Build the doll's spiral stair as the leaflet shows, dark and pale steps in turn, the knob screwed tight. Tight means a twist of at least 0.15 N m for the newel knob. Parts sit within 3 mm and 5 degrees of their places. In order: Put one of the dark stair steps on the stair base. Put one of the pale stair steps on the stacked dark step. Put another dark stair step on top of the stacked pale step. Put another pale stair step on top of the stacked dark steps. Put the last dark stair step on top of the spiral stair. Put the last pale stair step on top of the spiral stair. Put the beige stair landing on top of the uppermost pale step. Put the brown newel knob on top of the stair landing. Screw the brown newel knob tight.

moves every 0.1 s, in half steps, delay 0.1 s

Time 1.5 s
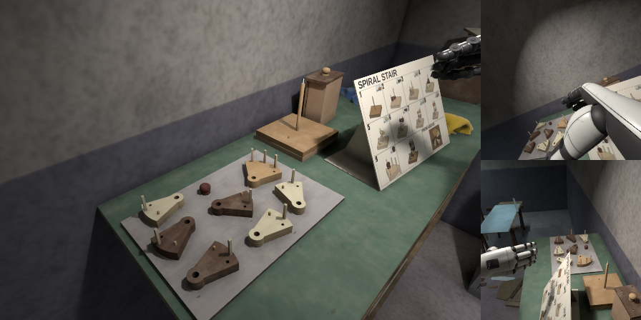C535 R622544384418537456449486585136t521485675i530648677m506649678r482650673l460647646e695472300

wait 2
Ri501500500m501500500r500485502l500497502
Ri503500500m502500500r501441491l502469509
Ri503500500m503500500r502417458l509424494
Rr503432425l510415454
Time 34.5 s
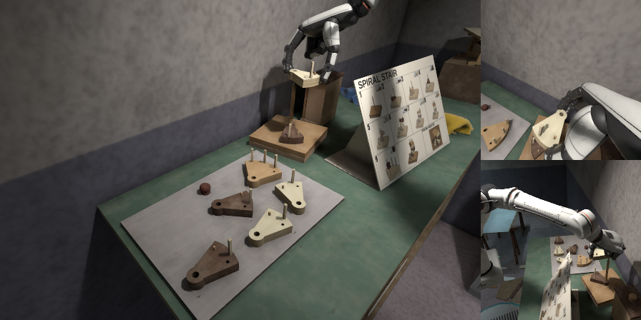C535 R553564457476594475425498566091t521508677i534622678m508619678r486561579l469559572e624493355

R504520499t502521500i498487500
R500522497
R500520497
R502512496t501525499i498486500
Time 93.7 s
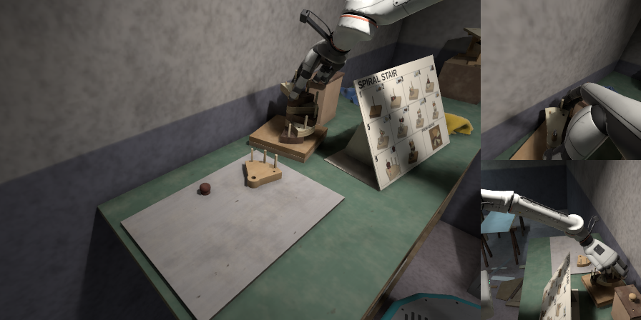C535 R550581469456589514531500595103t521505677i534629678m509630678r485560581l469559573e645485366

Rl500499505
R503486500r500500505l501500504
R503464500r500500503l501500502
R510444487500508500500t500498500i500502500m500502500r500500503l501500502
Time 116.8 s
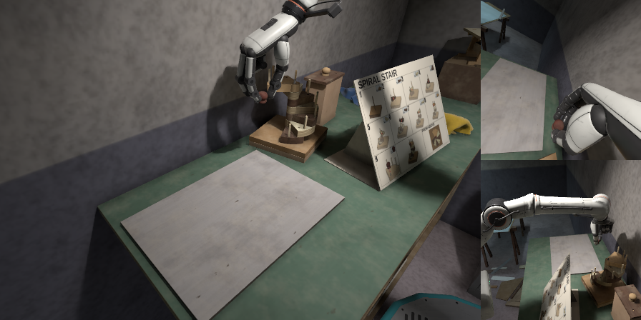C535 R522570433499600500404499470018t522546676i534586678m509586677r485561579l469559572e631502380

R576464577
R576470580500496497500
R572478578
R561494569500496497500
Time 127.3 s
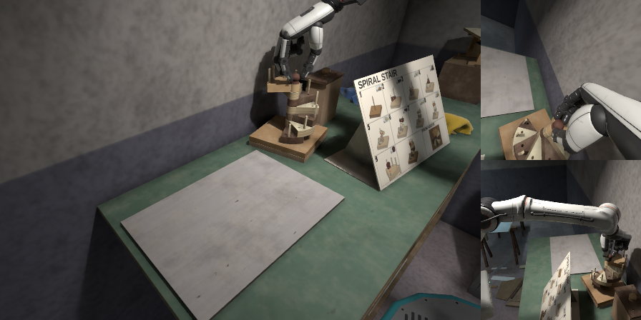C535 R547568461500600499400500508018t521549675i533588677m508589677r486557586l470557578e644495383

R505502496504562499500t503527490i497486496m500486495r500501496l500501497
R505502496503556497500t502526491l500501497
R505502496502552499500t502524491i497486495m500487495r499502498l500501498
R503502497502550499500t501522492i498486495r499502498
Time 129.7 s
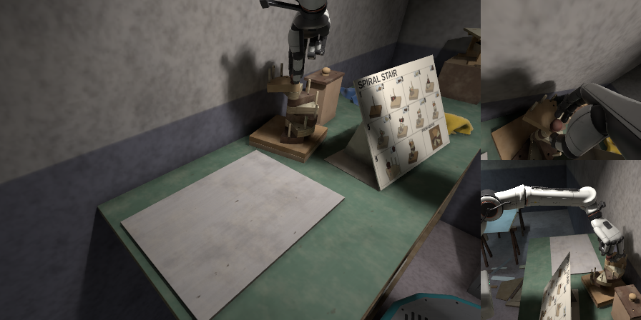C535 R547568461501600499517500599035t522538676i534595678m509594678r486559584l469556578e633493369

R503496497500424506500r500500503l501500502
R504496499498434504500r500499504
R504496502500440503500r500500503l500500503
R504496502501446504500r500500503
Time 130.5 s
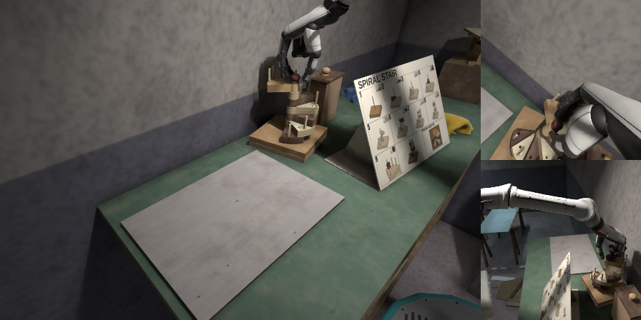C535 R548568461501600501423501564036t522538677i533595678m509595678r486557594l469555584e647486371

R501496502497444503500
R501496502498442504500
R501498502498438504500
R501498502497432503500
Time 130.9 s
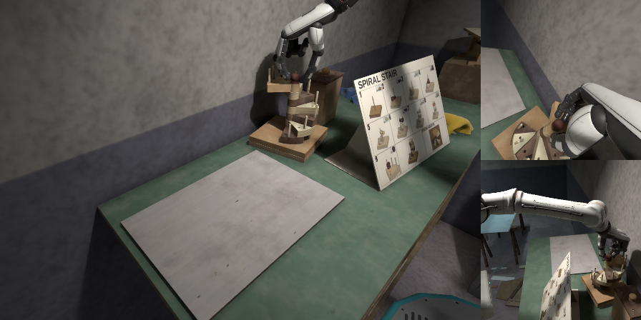C535 R548568461501600501405501532036t522538677i533595678m509595678r486557594l469555584e646491378

R500498503497430500500
R500500500497432500500
R502502499496450501500
R502504499496476501500
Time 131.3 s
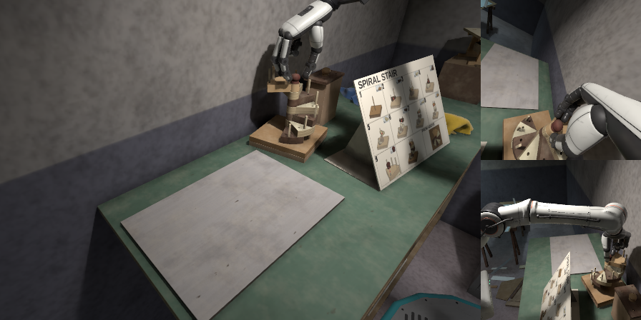C535 R547568462500600502403501476036t522538677i533595678m509595678r486557594l469555584e640504391

hold
hold
hold
hold
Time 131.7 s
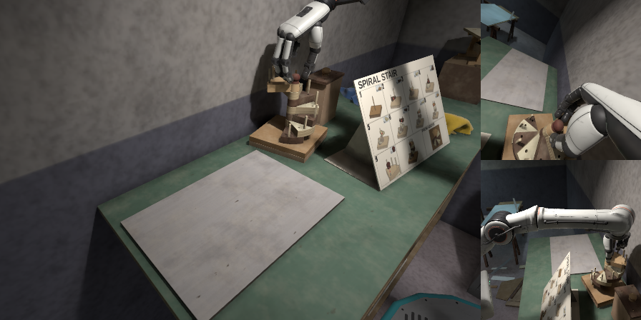C535 R547568462500600500406500466036t522538677i533595678m509595678r486557594l469555584e638509395

Rt500505500i500496500m500495500
Ri500491500m500490500
Rt500505500i500496500m500496500
Rt500504500i500496500m500501500
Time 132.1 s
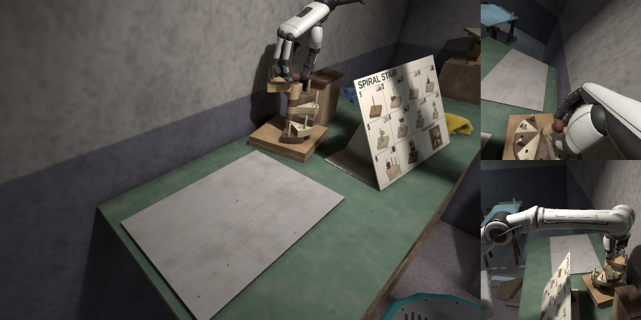C535 R548568462500600500406500466030t522541677i533592678m509592678r486557594l469555584e638509395

Rt500504500i500501500
Rt500504499i500498500m500496499
R502498499t501515495i499492497m500489496r500500496l501501497
Rt502521493i498488496m500487495l501501496
Rt502522492i498488496m499487495r500500496
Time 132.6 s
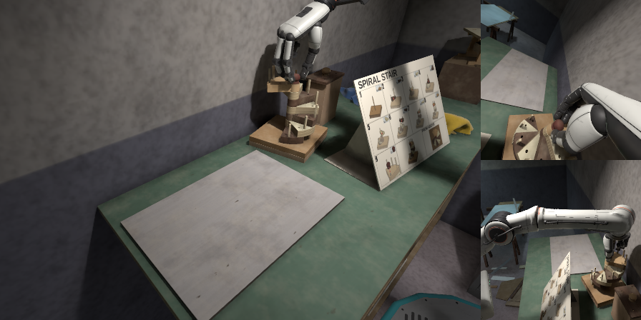C535 R547568462500600500406500466022t522546676i534588678m509590678r486557593l470556584e638509395

Rt502521493i498490497m499488496r500500496l501501496
Rr500500496
Rm500489496r500501496l501501497
Rt501520494r500501496l500501497
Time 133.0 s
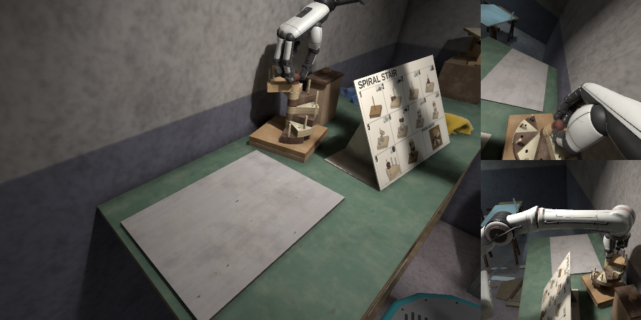C535 R547568462500600500406500466020t522547676i534587677m508589678r486557587l470557578e638510395

hold
Rt501519494m500490496r499501496l500501497
R500496497
Rt501517494i498491497m500491496r499501497l500501497
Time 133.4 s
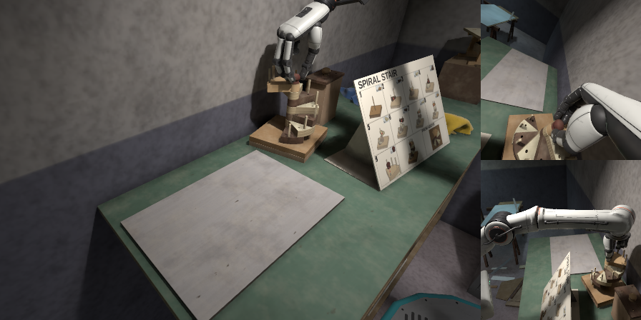C535 R547568462500600500406500466020t522547676i534587677m509589678r486558583l470558575e638509395

Rr500502498
Rt501517495
Rt501518494r500502499
R503496497500504500500t501520493i499491497m500490496
R503496497500524500500
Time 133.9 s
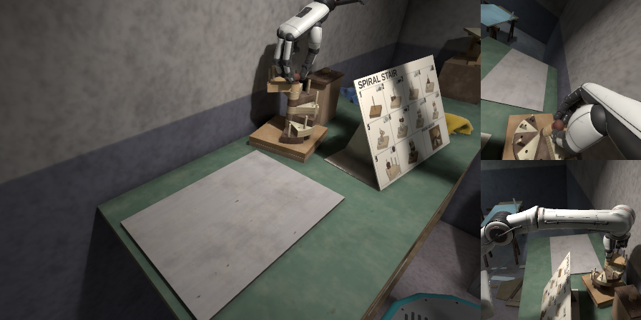C535 R547568462500600500406500466020t522546676i533587677m509588677r486561580l469559572e638510395

R502496496500546500500t501520494
R503496495503562500500t502523492i498489496m499488495
R503496495503570500500t503527491i498487496m499486495
R503496495503570500500t503530489i497486495m499485493
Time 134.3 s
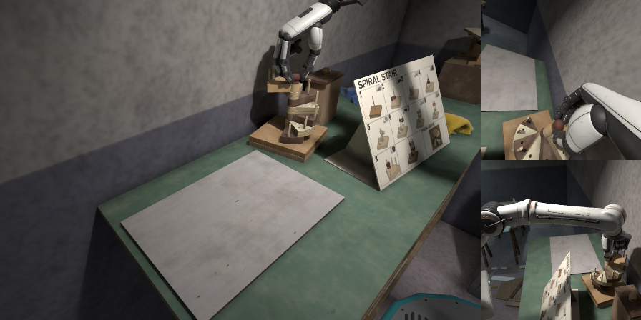C535 R547568462500600499400500495020t521547676i534587677m509589677r486561579l469559572e643499387

R505496496503566500500
R505496496503560500500t503528489
R505496496503558500500t503527490m500485494
R505496496504554499500
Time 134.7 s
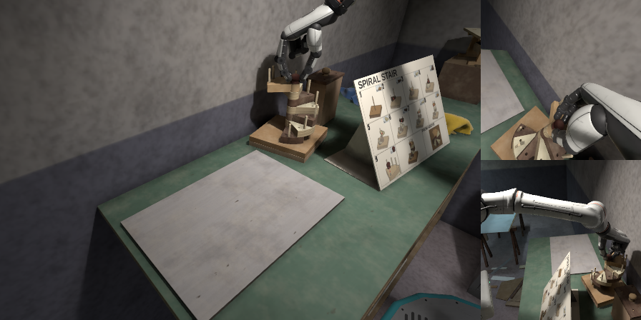C535 R547568461500600498410500543019t521548675i533588677m508589677r486561579l469559572e647489375

R503496497503552497500
R503496497503552497500
R503496497503552497500
R503496497503554497500t502525491
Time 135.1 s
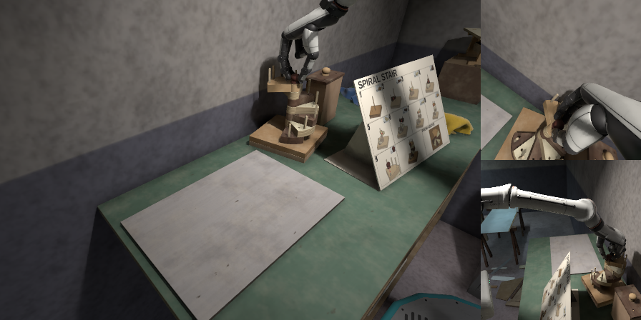C535 R547568461499600499434500575019t522548675i533588677m509589677r486561579l469559572e647486369

R503496497502558499500
R503496497502566499500
R502496499502578496500
R500496500502584496500
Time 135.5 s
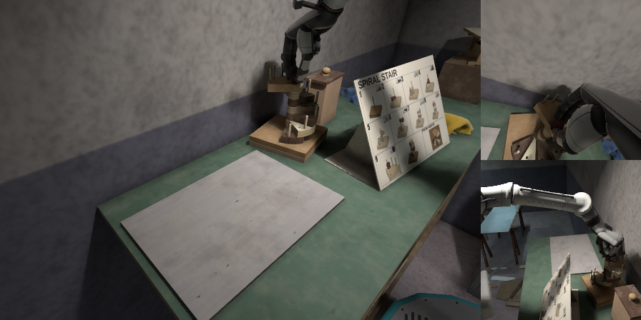C535 R547568461498600499466500594019t522548675i533588677m509589677r486561579l469559572e642487367

R500496500502582496500
R503494500502576496500t501522493i498488496m500488495
R503494500500568497500t500509497i499495498m500495498
R503494500500558497500t500500499i500501500m500501500
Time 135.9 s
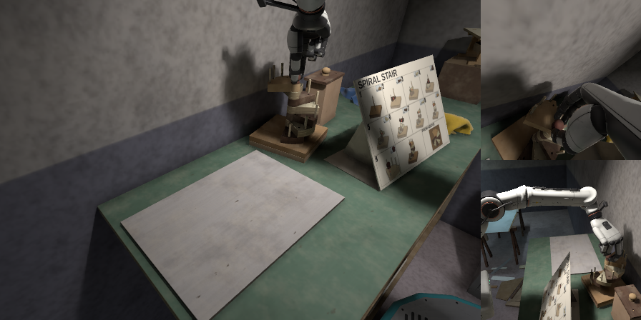C535 R547568461498600500533500595019t522547676i533588677m509588677r486561579l469559572e629498371

R503494500499540496500t500499500i500501500m500501500
Rt500499500i500502500m500502500
R504502499499486498500t500498500i500502500m500503500
R504500499499458498500t500495500i500505500m500505500r500500501l500500501
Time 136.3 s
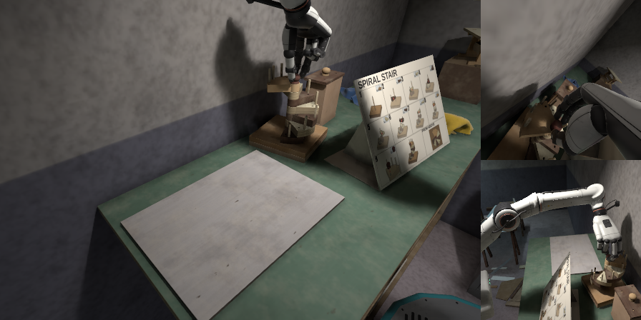C535 R546568461499600500559500581023t522545676i534590677m509590678r486561579l469559572e619511376

R506496498500440500500t500494500i500505500r500499502l500499502
R505496496500430500500i500503500r500497508l501497508
R505496496500424503500t499497501r500498505l501498505
R503498497500416503500r500496506l501498507
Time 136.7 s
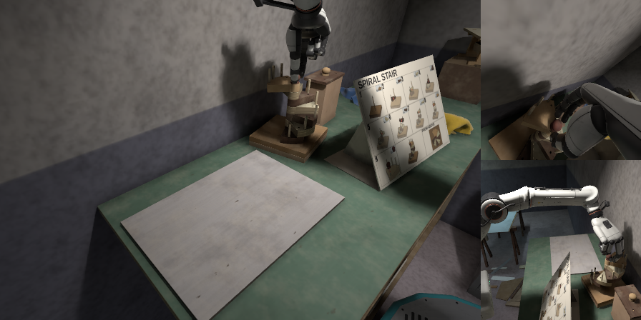C535 R547568461501600500523500597034t522539676i534595677m509595678r486559583l469558575e630497370

R506498498500416503500r500497505l501499506
R506498498500424506500
R504496499500434506500r500500503
R504496502500442506500r500501502l500500501
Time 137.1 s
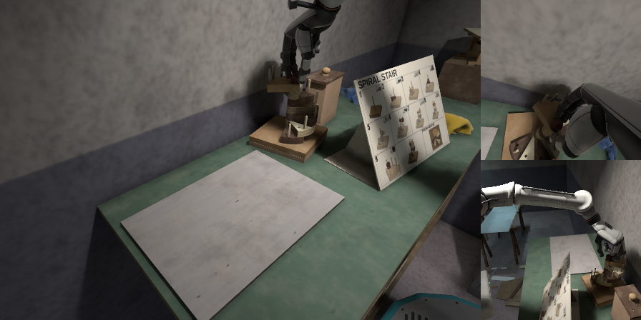C535 R547568460502600499463501593036t521538677i534595677m509595678r486555591l470556584e643487367

R504498502498446504500
R504500502500448503500i500500501r500501502
R503498500500450503500
R503498500498450504500
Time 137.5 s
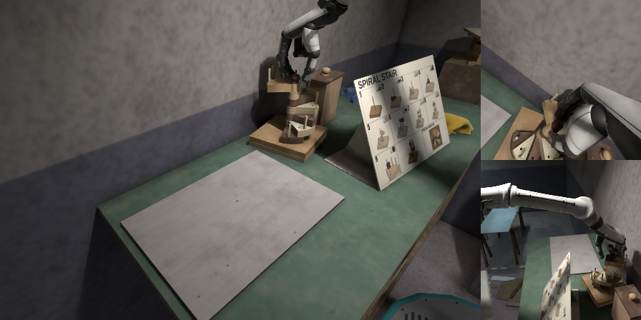C535 R547568461501600500428501570036t521538677i534595678m509595678r486556593l470556584e647486370

R504498502498448504500
R503498500497444503500
R501498502497440503500t500501500i500497500
R501500502497436503500t500505500i500494500m500496501
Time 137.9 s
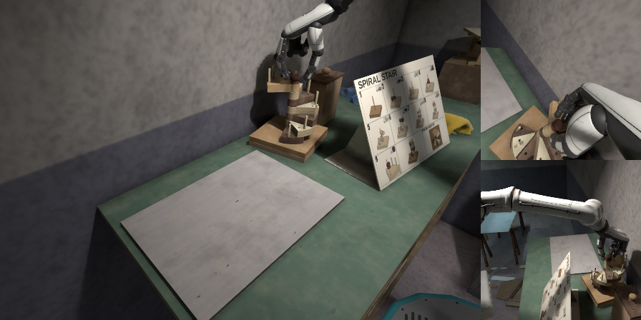C535 R548567461501600501407501537036t521538677i534595678m509595678r486557594l470556584e647489376

R501500502497430503500t500505500i500493499m500496500
R501500502497430503500t500505500i500494500m500495500
R501502502496434501500t500504500i500496500m500494500
R503504500497452500500t500504500i499500500
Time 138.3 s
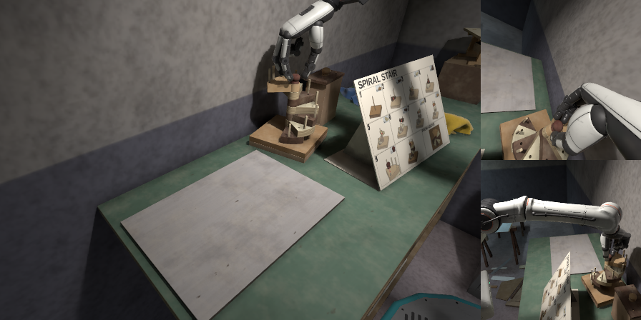C535 R547567461500600501400500493026t521542677i534589678m509591678r486557594l470556584e642500388

Rt500503499i499497499m500499499r500501499
R503504497497510500500t501511496i499493497m500496497r500501497l501500497
R503504497497538500500t501519494i499489497m500493496r500500496l501501496
R505502496499556498500t502520493i498489496m500491496r500500496
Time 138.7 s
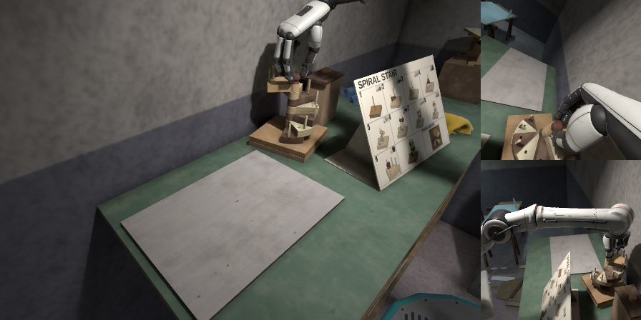C535 R547568462499600500405500470021t521545676i534587678m509588677r486557593l470556584e639507393

R505502496502568499500t503526491i497486495m499488495r499500496l501501496
R505502496503572500500r499500496
R505502496503570500500t505526491m499487495r500501496l500501497
R505502496502562499500r500501496l500501497
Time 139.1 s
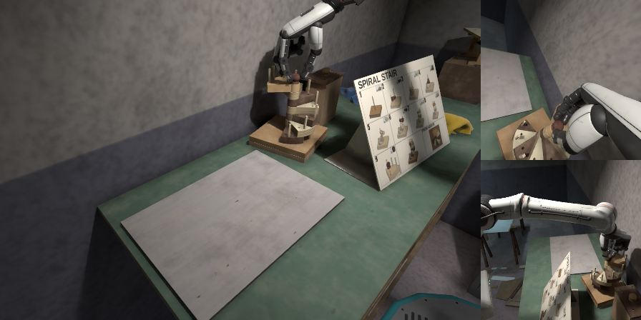C535 R547568461500600499400500510018t520548675i534586677m508588677r486557588l470557579e645493381

R505502496503558497500t505525491m500487495r500501496l500501497
R505502496503556497500
R505502496503552497500t504523492r500501497l500501497
R505502496502550499500
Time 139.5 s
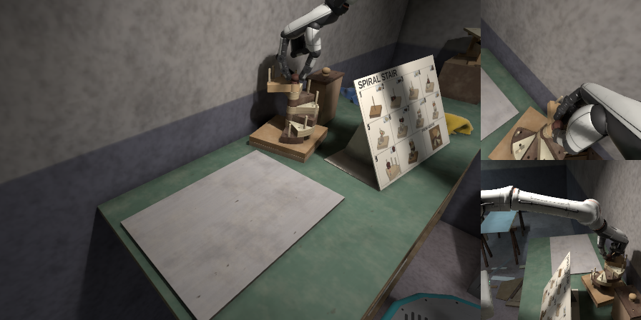C535 R547568461499600499419500558018t521548675i534587678m508589677r486558583l469558575e647487372

R505502496502552499500r499502498l500501498
R505502496502554496500
R505502496502558496500
R503502497502562496500t503522492m500488495r500502499
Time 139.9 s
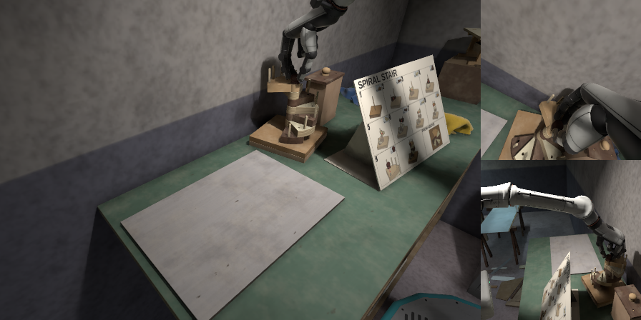C535 R547568461499600499447500585018t521548675i534587678m508588677r486560580l469560573e646486368

R503502497500572497500
R503502497500582497500
R503502497502584496500
R503500497500580494500
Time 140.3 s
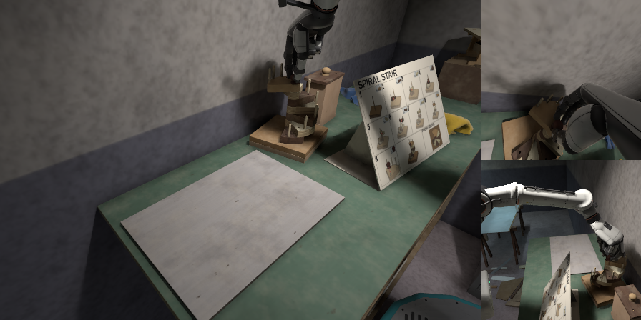C535 R547568461498600499489500599018t522548675i534587678m508588677r486561579l469560572e638490368

R503500500499572496500t501512497i498492498m500494498
R503500500499562496500t500501500i500499500m500499500
R504500499499548496500t500499500i500501500m500501500
R503502497499524498500i500502500m500502500
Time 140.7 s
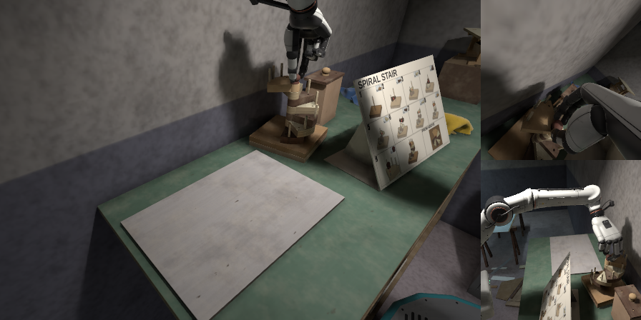C535 R546568461499600501550500587020t523547676i534587678m509588677r486561579l469560572e623505373

R503502497499508498500t500499500i500502500m500503500
Rt500498500i500502500m500503500
Rt499494500i499505499m500505500r500499502l500499502
Rt499493500i499506499r500500506l501497507
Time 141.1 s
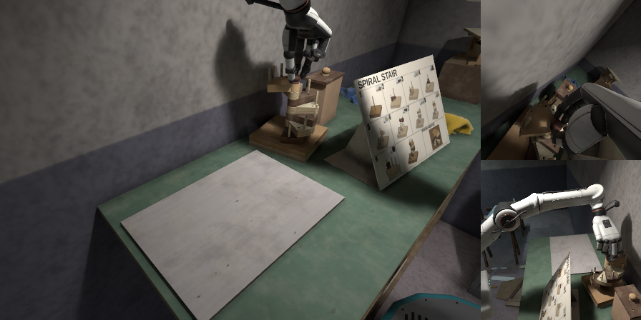C535 R547568461499600500559500580025t522545676i535591678m509591677r486561579l469560572e619511375

Ri499504500m500503501r500498506l501498505
Ri500501501r500495506l501498508
Rr500497506l501499506
R503500500t500500501r500499507l501499505
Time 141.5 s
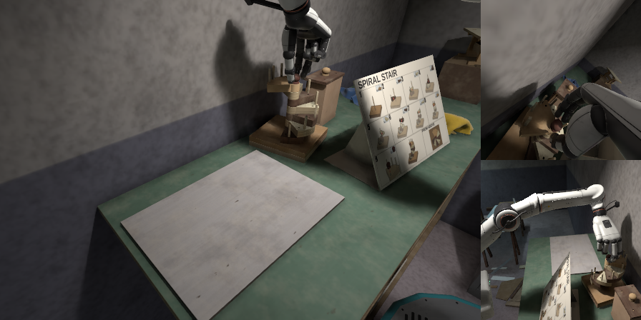C535 R547568461500600500559500581036t521538676i533596678m509595678r486558586l469557579e619511376

hold
hold
Rl500500501
hold
R503498500500498500500
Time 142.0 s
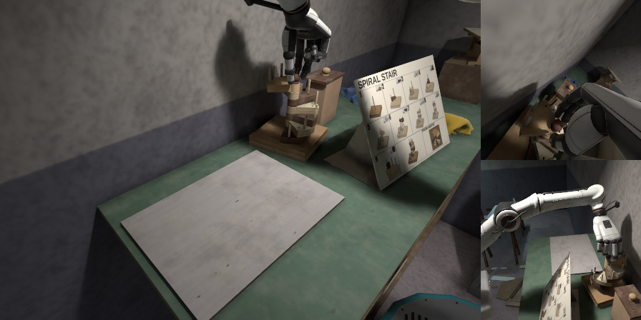C535 R547568461500600500559500581036t521538677i534595678m509595678r486557593l470556585e619511376

R503496500500480500500
R504496499500456500500
R505494496498440501500
R505494496500430503500
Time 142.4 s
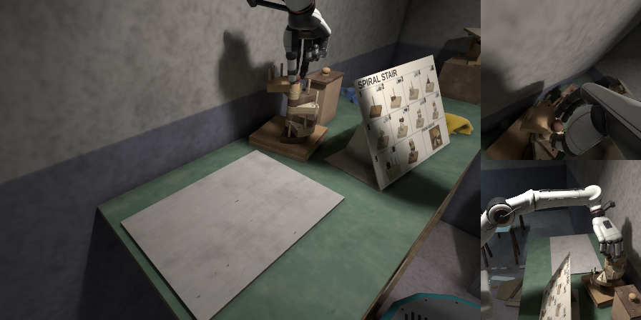C535 R547568461501600499540500592036t521538677i534595678m509595678r486557593l470556585e623504373

R505494496500424503500
R505496496500416503500
R504496499501418504500
R504496499500426506500
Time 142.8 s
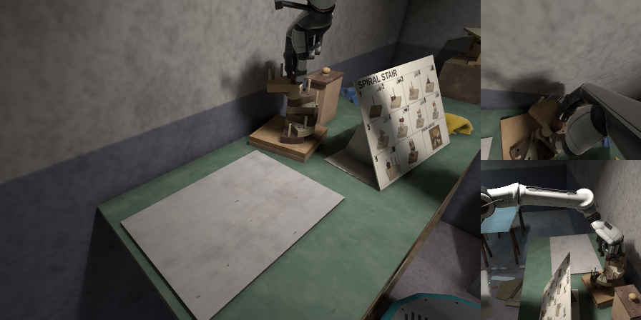C535 R547568461502600499482501598036t521538677i534595678m509595678r486557593l470556585e637490368

R504496499500436506500
R506496500500442506500
R504496502498446504500
R504496502500450503500
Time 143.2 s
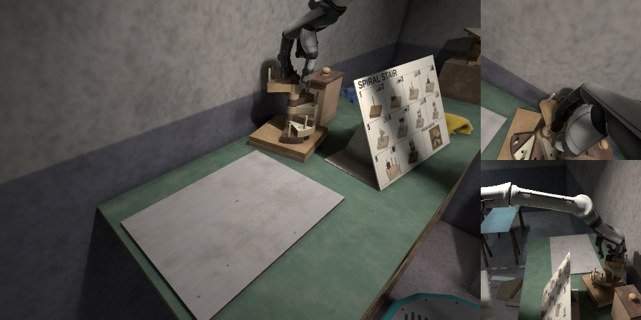C535 R548568461501600500439501579036t521538677i534595678m509595678r486557593l470556585e646486368

R503498500500450503500
R503498500498448504500
R501498502497446503500
R501496502497444503500
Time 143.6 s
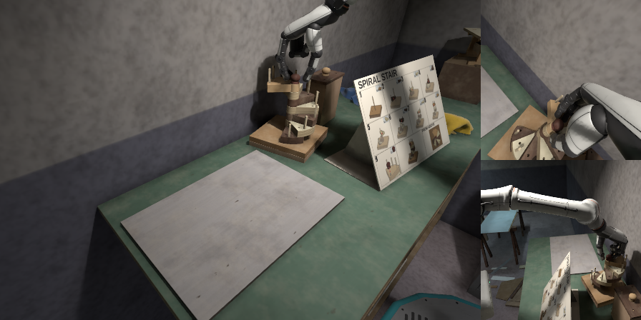C535 R548568461501600501413501550036t521538677i534595678m509595678r486557593l470556585e647487372

R501498502497442503500t500503500i500497500m500498500
R501498502497436503500t500506500i500494500m500495500
R500498500497430503500t500506500i500494500
R501498502497430503500t500505500i500494500m500495500
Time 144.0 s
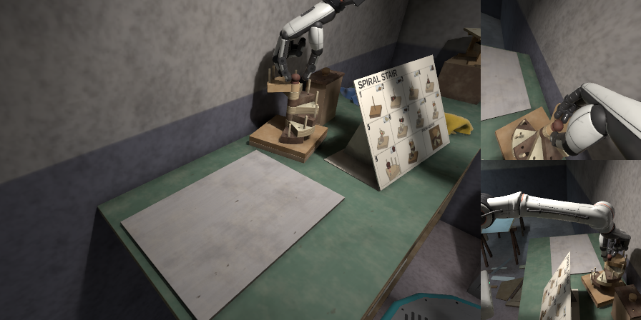C535 R547568461501600501400501505028t521542677i534591678m509592678r486557593l470556585e645493381

R503500500496436501500t500502499i500498499m500499499
R503502500496456501500t501510497i499495498m500496498r500500498l501500498
R502504499497482500500t502519493i498490496m500492496r500500496l501500496
R503502497497512500500t502528490i498485495m500488495r500500496
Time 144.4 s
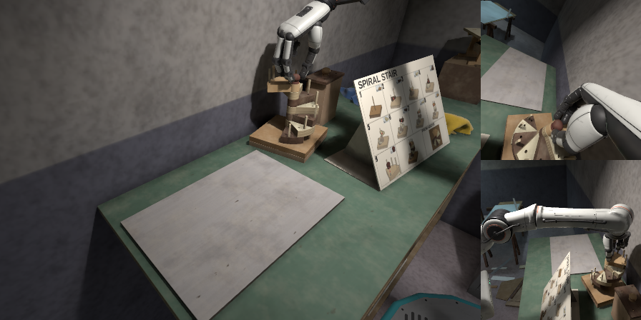C535 R547568462499600501405500468022t522546676i534589678m508589677r486557593l470556584e639507393

R502502496497540500500t503532487i497483494m499485494r500500496l501501496
R503502495499558498500t504533487i497482494m499485494r500500496l501501496
R503502495502568499500t505533487i497482494r500501496
R503502495503572500500r500501496l500501497
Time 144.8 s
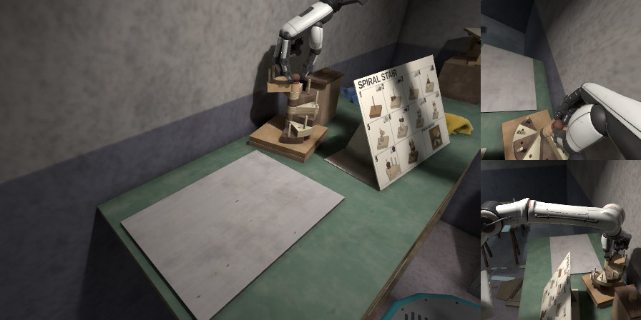C535 R548568462500600499400500491018t520549675i534588677m508588676r486557587l470557579e642500388

R503502495503568500500t505531488i497483494r499501496l500501497
R503502495502562499500t505527490i497484495m500487495r499501496l500501497
R503502495502558499500t504526490i497485495m500488495r499501497l500501497
R503502495503554497500t504524492m500489496r500502498
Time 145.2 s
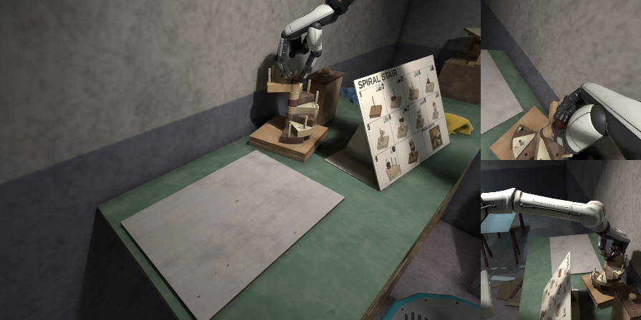C535 R547568461499600499411500545018t521549675i534588678m508588676r486558582l469558574e647489376

R503502495503552497500t504523492i497486495r500502498l500501498
R503502495502550499500
R503502495502550499500t504522492r499502499
R502502496502552496500
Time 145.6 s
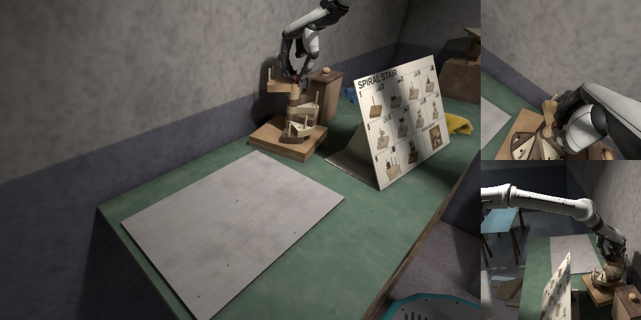C535 R547568461498600499435500576018t521549675i534588678m508588677r486560580l469559572e647486369

R502502496502558496500
R502502496500562497500t503523492i497484495
R503502497500572497500
R502502499500582497500
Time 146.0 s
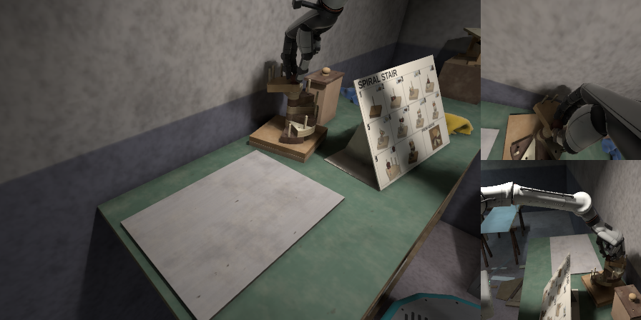C535 R547568461498600499474500597018t522549675i534588678m508588677r485561580l469559572e643487367

R502500499502584496500
R502500499500580494500
R503500500499572496500t501513496i498492498m500494498
R503500500499564498500t500502500i500499500m500499500
